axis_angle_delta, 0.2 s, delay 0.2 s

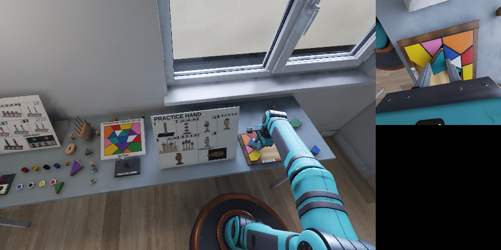R 381 -257 56, 0 0 -100, 95 -31 0, 36. Camera 140 298 898, 51 -26 -82, -45 -89 1

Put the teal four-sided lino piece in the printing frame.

position: -0.1 -0.1 -1.2; gripper: 3.3
